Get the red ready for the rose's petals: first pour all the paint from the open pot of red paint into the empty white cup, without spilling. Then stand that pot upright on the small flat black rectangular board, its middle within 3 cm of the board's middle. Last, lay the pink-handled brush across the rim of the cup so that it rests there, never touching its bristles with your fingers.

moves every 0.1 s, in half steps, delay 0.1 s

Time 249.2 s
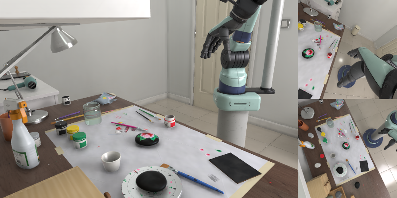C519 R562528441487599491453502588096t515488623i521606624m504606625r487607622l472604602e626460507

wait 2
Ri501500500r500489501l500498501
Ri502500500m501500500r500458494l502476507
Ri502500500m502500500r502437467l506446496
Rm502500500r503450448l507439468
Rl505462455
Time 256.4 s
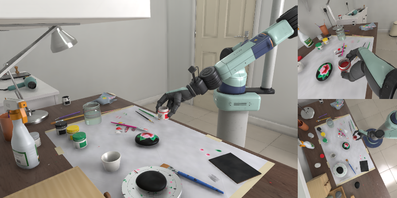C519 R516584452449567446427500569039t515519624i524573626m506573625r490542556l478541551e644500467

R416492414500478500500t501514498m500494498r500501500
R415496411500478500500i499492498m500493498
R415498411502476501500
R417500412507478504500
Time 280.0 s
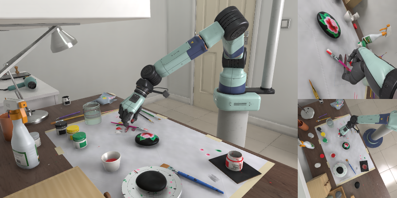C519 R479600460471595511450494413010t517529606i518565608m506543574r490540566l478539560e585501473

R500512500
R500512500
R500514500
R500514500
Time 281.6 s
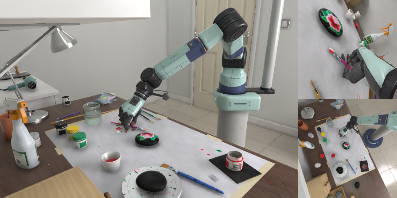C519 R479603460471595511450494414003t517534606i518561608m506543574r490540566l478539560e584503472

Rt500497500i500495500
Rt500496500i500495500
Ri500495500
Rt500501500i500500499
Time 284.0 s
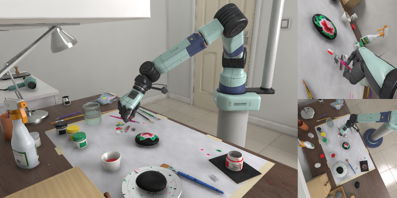C519 R478595460470595511450494414000t517535606i519553608m506545563r490543556l478542551e586498475

R489446451500494500500r500499502e509494498
R490464426500492500500m500500502r500500502e505510491
R491480408500490500500e501524484
R493492394500488500500e495536480
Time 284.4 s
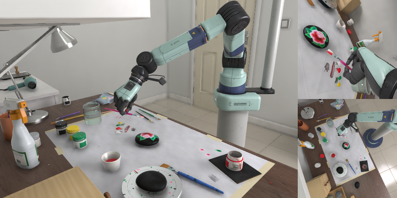C519 R475584452470595510453494412000t517535607i519553608m506544566r490542558l479541553e587497475

R494496388500486500500e491542479
R493500386500486500500
R493500386500486500500
R493500386498486499500i501497498
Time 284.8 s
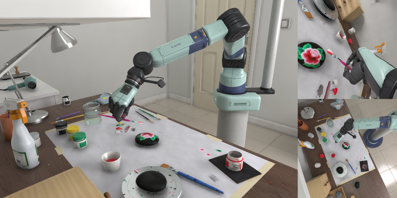C519 R474583432470595508460495408000t517535607i519553608m506544566r490542559l479541553e586504471

R493498386498486499500t501504498i501496498m500500499r500500499
R492500388498488501500l500501499
R493504394499488502500t501505497i501495497m500501498r500501498
R494510405499490502500m500501498l500501498
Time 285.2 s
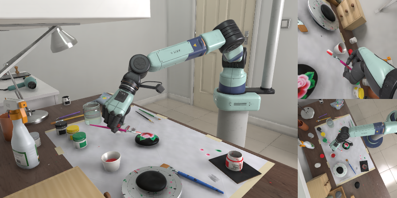C519 R472583411470595505468495405000t517535607i519553608m506544566r490542558l479541553e581515468

R492518417498492499500t501506497i501494496r500501498
R496526434498494499500m500500499
R494530455t501507497i501493496m500500499
R498526470
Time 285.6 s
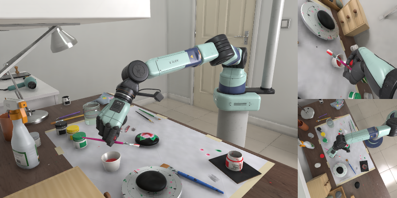C519 R471586395469595504473495404000t518535606i520553608m506545564r490543556l478542551e572527469

R497518482t500505498i500495498
R499510489t500504498i500497498m500500501r499499501l500500501
Rm500499502r500499502l500499502
Rm500499503
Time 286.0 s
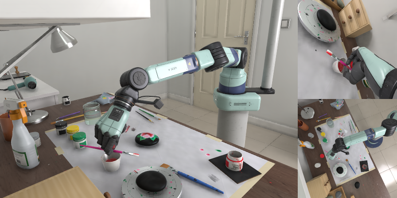C519 R471590391469595503474495404000t517535607i519552608m506545563r490543556l478542551e569533471

Rr500500502
hold
hold
hold
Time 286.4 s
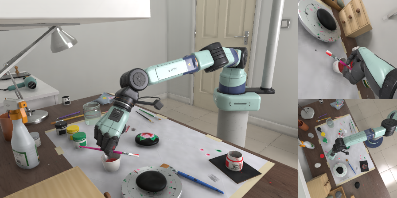C519 R471590390469595503474494404000t517535607i520553608m506544566r490542559l478541553e569533471

R500504500
R501510498
R501514498
R501514498
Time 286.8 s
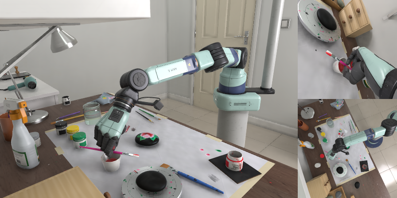C519 R471591390469595503474494404000t517535607i520553608m506544566r490542559l478541553e569534470

R500512500
R500510500
R500506500t500503499m500500501l501500501
Rt500502499i500498499
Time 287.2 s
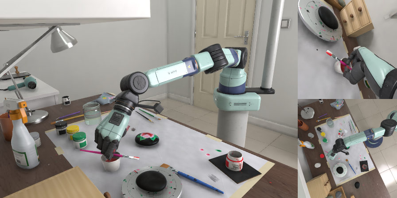C519 R471593390469595503474494404000t517535606i520553608m506544566r490542559l478541553e569535470

Rt500499500i500501500m500500499l500500499
Rt500497500i500503500m500500499l499500499
Rt500495502i500505500
Rt500495501i499509500m500500503r500500502l500500502
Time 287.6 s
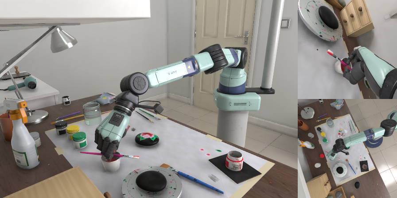C519 R471593390469595503474494404000t517534606i520554608m506544566r490542559l478541553e569535470

Rt501500500m500499505r500498503l501499504
Ri499504500m500500506r500499504l501500503
Rt500502499i499501500m500500505r500498503
Rr500499503l500500502
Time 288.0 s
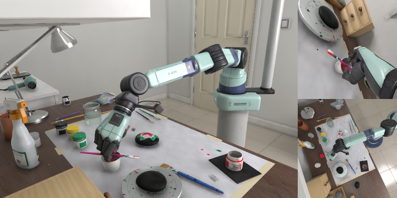C519 R471593390469595503474494404007t518531607i519562608m506543571r490541562l478540556e569535470

Rm500500502r500500502
Rr500500502
Rl501500501
hold
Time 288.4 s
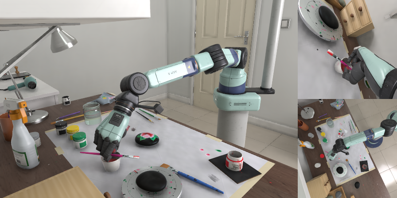C519 R471593390469595503474494404006t517532606i518562608m507544574r490540565l478540558e569535470

hold
R500498500l500499501
R500496500
R502488501
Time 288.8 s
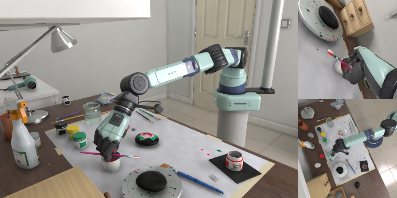C519 R471593390469595503474494404006t517532606i518562608m507544574r490540566l479540559e569535470

R502478501t500499500i500501500
R507464506t499488501i498513500
R511452513t497482507i497520507
R523438523t498484508i498517508
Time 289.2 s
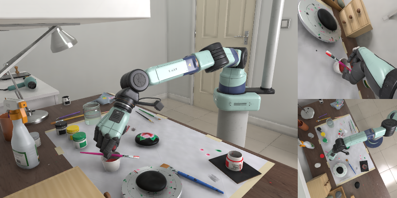C519 R471590390469595503474494404011t517528607i517566608m506544574r490540566l478539559e570533470

R531430532t498489506i499510506
R540422541t500494503
R543418546t500496501
R544422544
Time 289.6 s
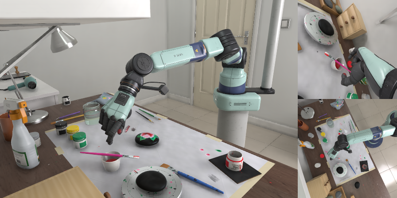C519 R476578396469595502474494404038t515511615i515584616m506544574r490540566l478539559e579519468

R537432540
R529450531
R519464522
R511480513
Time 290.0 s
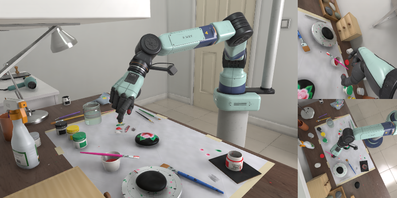C519 R483565403469595502474494404040t515509615i515584616m506544574r490540566l478539559e589506468

R505490505
hold
hold
hold
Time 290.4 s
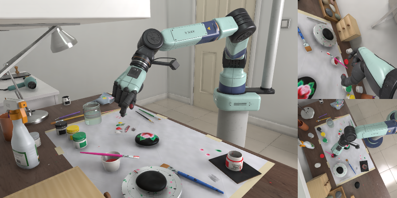C519 R485562405469595503474494404040t515509615i515584616m506544574r490540566l478539559e591503469

hold
hold
hold
hold
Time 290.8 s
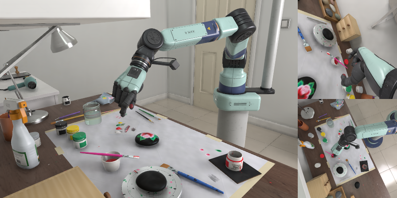C519 R485562404469595503474494404040t515509615i515584616m506544574r490540566l478539559e591503469

hold
hold
hold
hold
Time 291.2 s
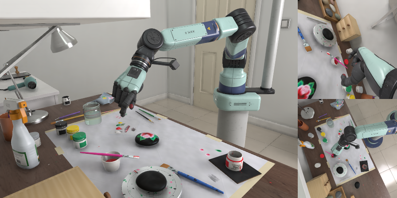C519 R485562404469595503474494404040t515509615i515584616m506544574r490540566l478539559e591503469

hold
hold
hold
hold
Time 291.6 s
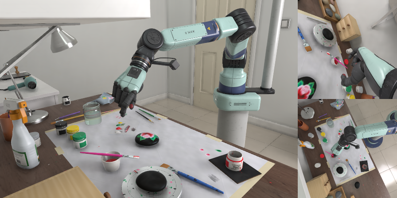C519 R485562404469595503474494404040t515509615i515584616m506544574r490540566l478539559e591503469

hold
hold
hold
hold
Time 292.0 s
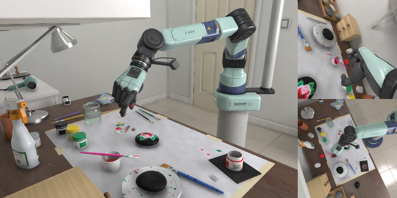C519 R485562404469595503474494404040t515509615i515584616m506544574r490540566l478539559e591503469

done
